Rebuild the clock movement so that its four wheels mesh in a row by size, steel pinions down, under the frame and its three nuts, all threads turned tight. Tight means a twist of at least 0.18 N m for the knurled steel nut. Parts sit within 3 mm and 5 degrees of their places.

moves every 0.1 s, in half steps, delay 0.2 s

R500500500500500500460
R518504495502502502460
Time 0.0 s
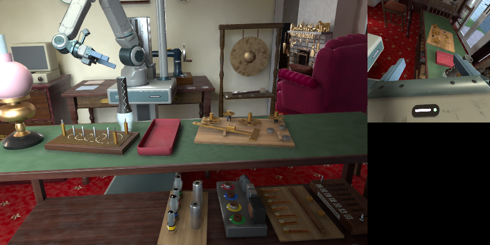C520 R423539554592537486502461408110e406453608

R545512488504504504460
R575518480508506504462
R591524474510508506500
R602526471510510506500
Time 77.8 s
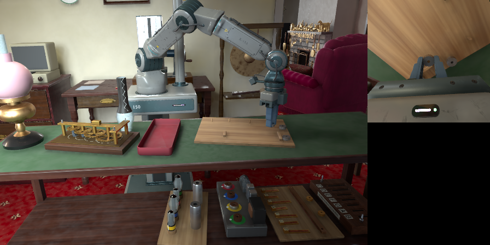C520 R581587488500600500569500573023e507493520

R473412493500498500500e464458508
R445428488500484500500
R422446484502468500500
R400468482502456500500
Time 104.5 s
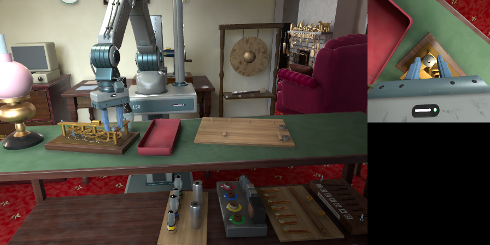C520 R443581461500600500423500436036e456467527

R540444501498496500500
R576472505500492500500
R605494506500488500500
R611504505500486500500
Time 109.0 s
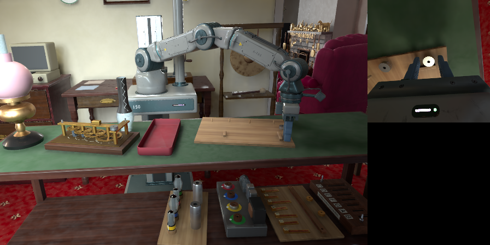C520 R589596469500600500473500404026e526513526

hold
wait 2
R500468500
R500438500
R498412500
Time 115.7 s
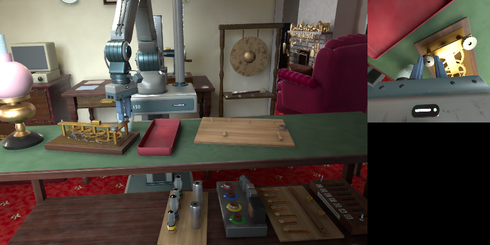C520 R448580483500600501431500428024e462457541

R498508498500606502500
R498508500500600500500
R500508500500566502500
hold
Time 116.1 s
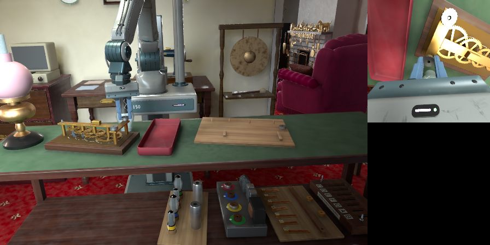C520 R448580483500600500400500492023e468458540

hold
hold
R500506500500498500511
R500506500500490500500
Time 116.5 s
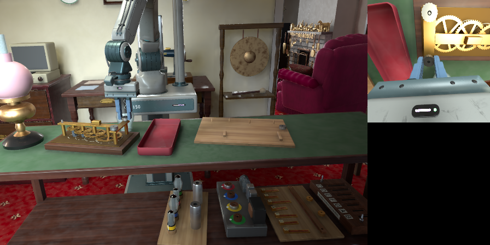C520 R448580483500600500401500512023e469458540

R500504500500456500500
R500498500500418500500
R498496500500398498500
R500496500500394498500
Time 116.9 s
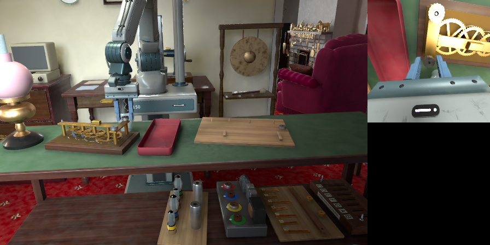C520 R448580483500600500402500483034e467458540

R500498500500394500500
R500498502500392500500
R500500500500392498500
R500500500500394498500
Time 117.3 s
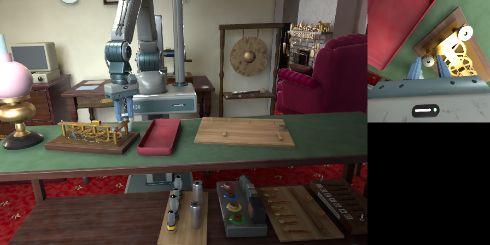C520 R448580483500600500440500420034e462457541

R500500500500394500500
R500500500500394500500
R500500500500392500500
R500500500500398498500
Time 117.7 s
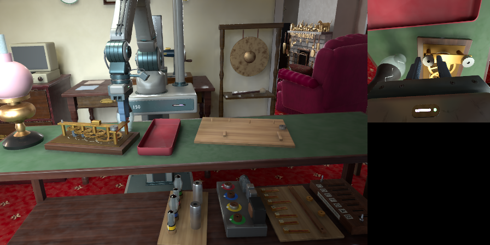C520 R448580483500600500510500401034e456457542

R500500500500428498500
R500500500500460500466
R500500500500484500500
R500500500500500500500
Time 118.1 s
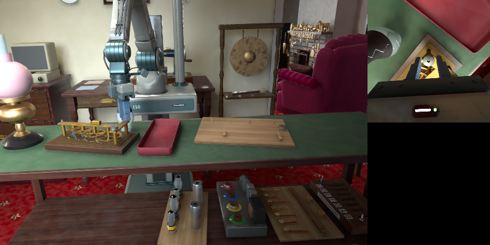C520 R448580483500600500559500419026e453457542

R500500500500542500500
R500500500500584500500
R500500500500608500500
R500500500502612502500
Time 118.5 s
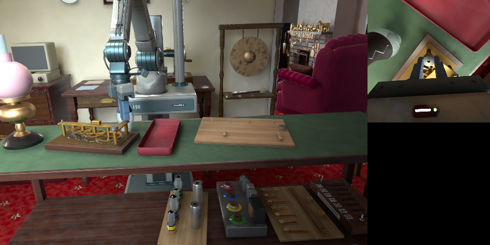C520 R448580483500600500537500407023e454457542

R500500498502612502500e523502496
R500500498500612500500
R500500498498612500500
R500500498500612502500
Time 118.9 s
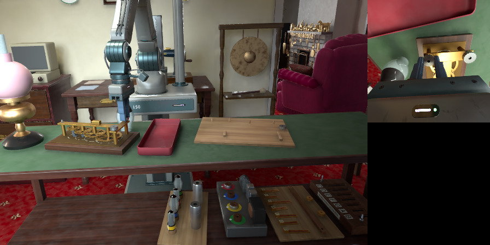C520 R448580483500600500460500408023e459457541

R500500498500612502500
R500500498500612502500
R500500498498612502500
R500500498500604502500
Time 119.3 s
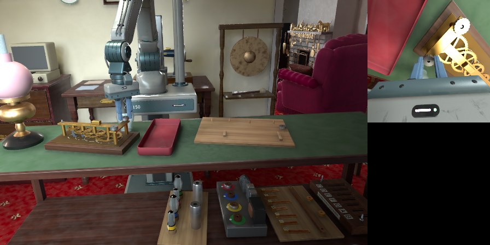C520 R448580483501600501407501463023e466458540

R498500498500568502500
R498500498500528502500
hold
hold
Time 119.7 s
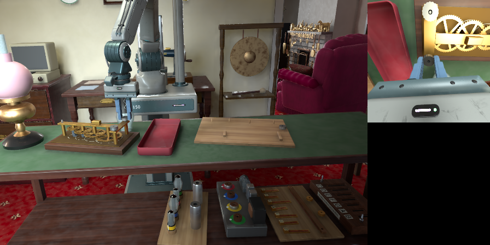C520 R448580483501600500401501512023e470459540

R498500498500496502511
R498500498500488502500
R500502500500454500500
R502500502500418500500
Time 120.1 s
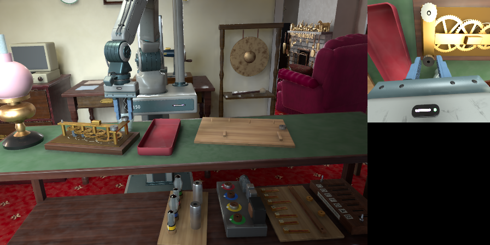C520 R448580483500600500400500510034e470459540

R500500502500396500500
R500500500500392500500
R500500500500392498500
R498500500500394498500
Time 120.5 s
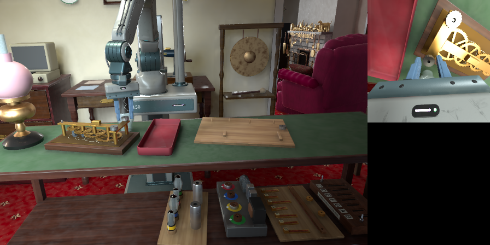C520 R448580483500600500415500448034e465458541

R498498500500394498500
R500500500500394500500
R500500500500392500500
R502500500500392500500
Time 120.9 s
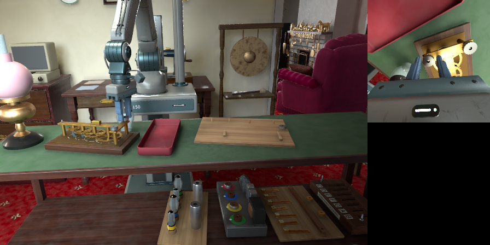C520 R448580483500600500473500404034e460457541

R500498500500394498500
R500500500500400498500
R500500500500426500500
R500500500500458500466
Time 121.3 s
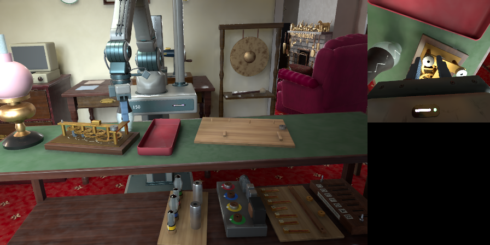C520 R448580483500600500545500411034e454457542

R500500500500484500500
R500500500500502500500
R500500500500542500500
R500500500500584500500
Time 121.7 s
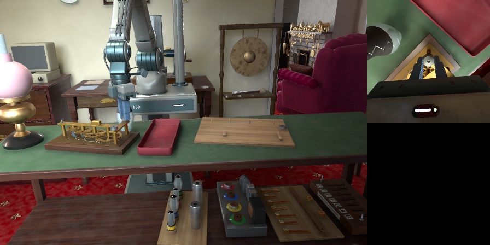C520 R448580483500600500560500420023e453457542

R500500500500608500500
R500500500500612500500
R500500500500612502500
R500500500500612502500
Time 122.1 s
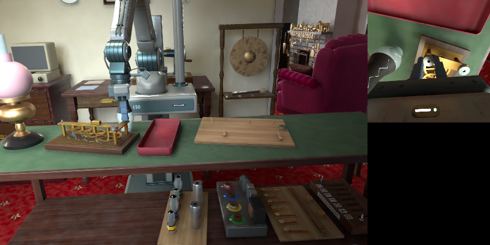C520 R448580483500600500498500400023e458457542

R500500500500612502500e523502494
R500500500500610502500
R500500500500610502500
R500500500500612502500
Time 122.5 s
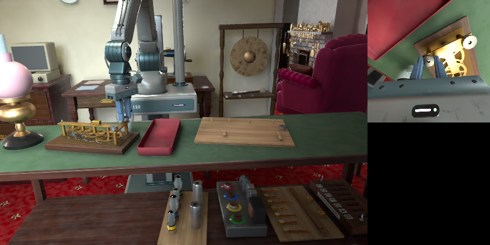C520 R448580483500600500428500430023e463457541

R498502500500612502500
R498500500500604502500
R498500500500568502500
R500500500500528502500
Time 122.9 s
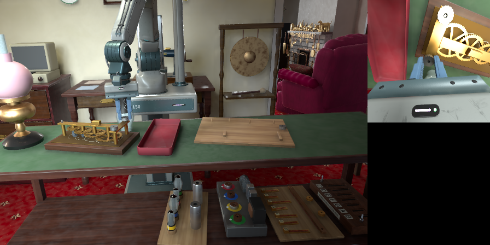C520 R448580483501600500400501500023e470458540

hold
hold
R500500500502498502511
R500500500502488502500
R500500500500454500500
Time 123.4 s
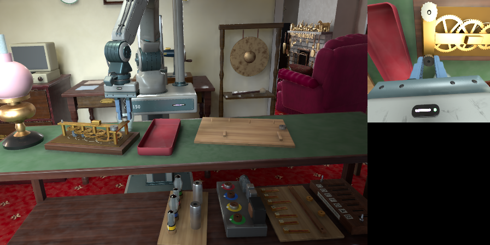C520 R448580483501600500401501512023e471459540

R498500500500418500500
R498500500500398500500
R500500500500394500500
R500500500500394498500
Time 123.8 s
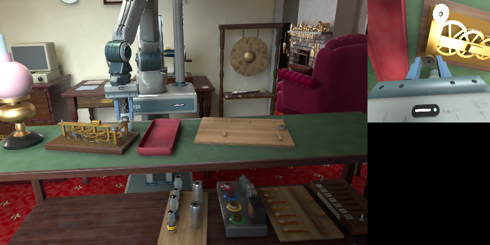C520 R448580483500600500403500474034e467458540

R500500500500394498500
R500500500500392498500
R500500500500392500500
R500500500500394500500
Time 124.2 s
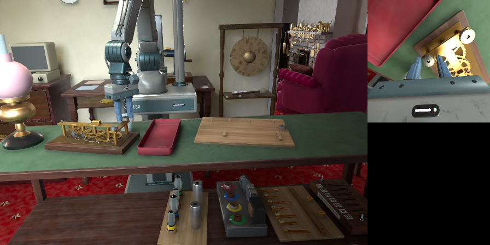C520 R448580483500600500447500415034e462457541

R500500500500394498500e467500504
R500500500502394498500
R498498500500398500500
R502500500500426500500
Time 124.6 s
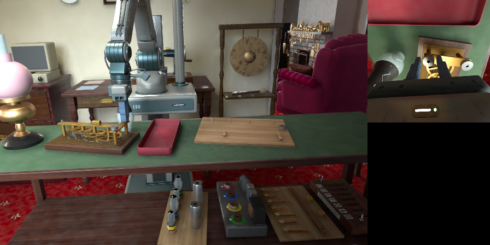C520 R448580483500600500520500402034e455457542

R502500500500460500466
R500500500500484500500
R500500500500500500500
R500500500500542500500
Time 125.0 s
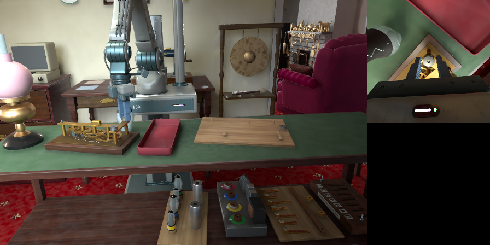C520 R448580483500600500560500420024e453457542

R500500500500584500500
R500500500500608500500
R500500500500612500500
R500500500500612502500
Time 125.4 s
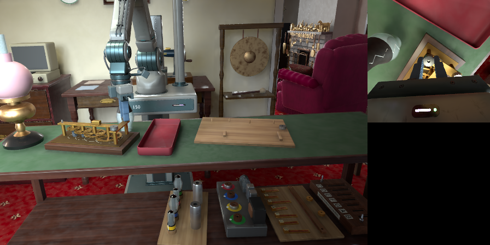C520 R448580483500600500528500404023e457457542

R500500500500612502500e523502496
R500500500500612502500
R500500500500612502500
R500500500500612502500
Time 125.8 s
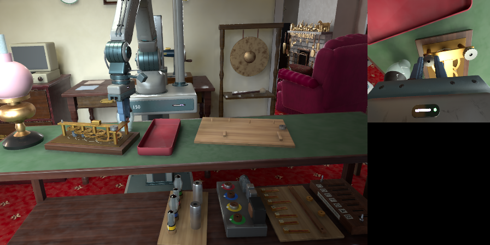C520 R448580483500600500451500413023e462457541

R500500500500612502500
R500500500500612502500
R498500500500604502500
R498500500500568502500
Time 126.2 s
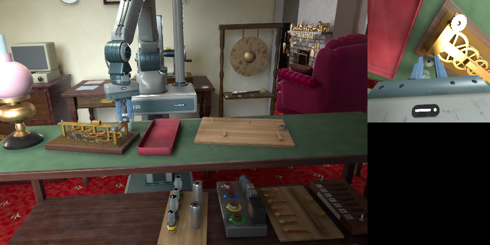C520 R448580483501600500404501473023e468458540

hold
R498500500500504502500
hold
R500500500500500502511
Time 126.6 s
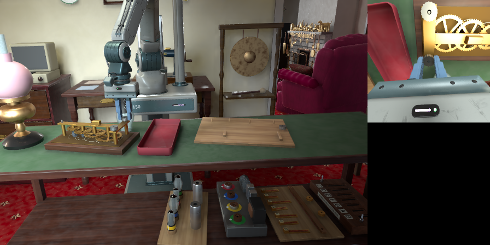C520 R448580483501600500401501512023e471459539

R500500500500498502500
R500500500500488502500
R500500500500454500500
R500500500500418500500
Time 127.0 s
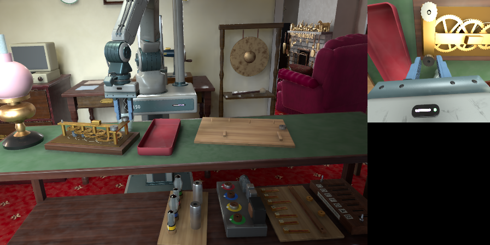C520 R448580483500600500401500511034e471459540

R498500500500398500500
R500500500502394500500
R500500500502392498500
R500500500500392498500
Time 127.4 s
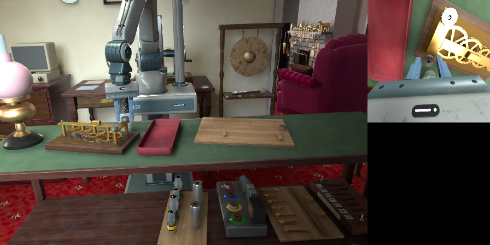C520 R448580483500600500410500456034e466458540

R500500500500394498500
R500500500500394498500
R500500498500394498500e465498504
R500500500500392500500
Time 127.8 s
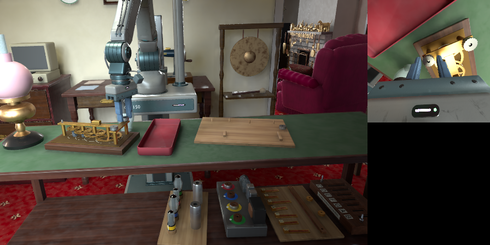C520 R448580483500600500464500407034e460457541

R500498500500392500500
R502500500500398498500
R500500500500428498500
R498500500500460500466
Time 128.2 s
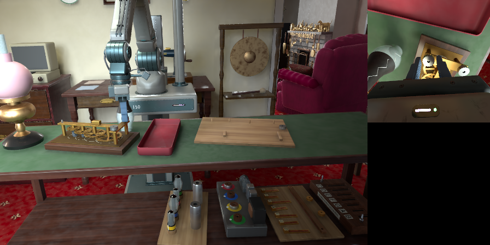C520 R448580483500600500538500407034e454457542

R500500500500484500500
R502500500500502500500
R500500500500542500500
R500500500500584500500
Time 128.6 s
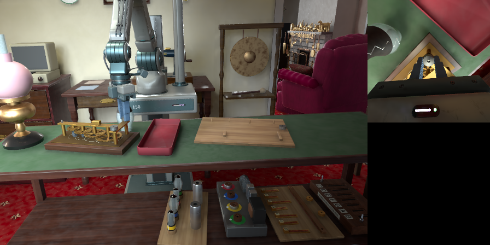C520 R448580483500600500561500421023e453457542

R500500500500608500500
R500500500500612502500
R500500500500610502500
R500500500500610502500
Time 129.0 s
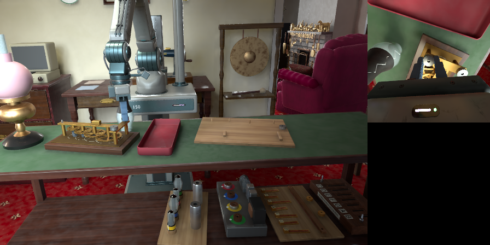C520 R448580483500600500508500400023e458457541

R500500500500612502500
R500500498500612502500e525502496
R500500498500612502500
R500500498500612502500
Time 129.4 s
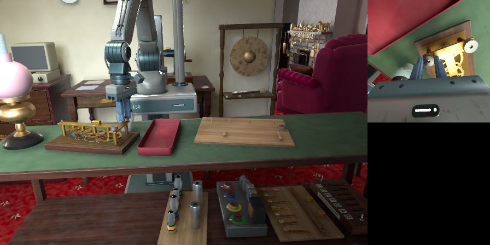C520 R448580483500600501435501424023e464458540

R500500498500612502500
R500500498499604504500
R498500498499568504500
R498500498500528502500
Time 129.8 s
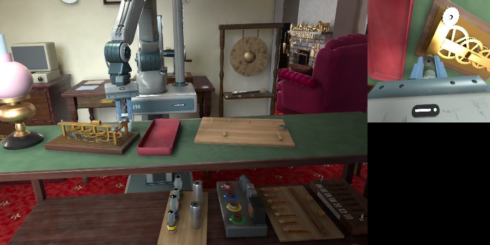C520 R448580483501600501400501491023e470459539

hold
hold
R498500498500496502511
R498500498500488502500
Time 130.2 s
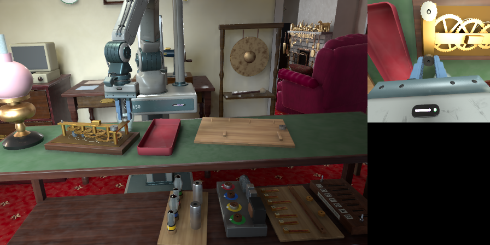C520 R448580483501600501401501513023e471459539

R500502500500454500500
R500500502500418500500
R500500502500396498500
R500500500500392498500
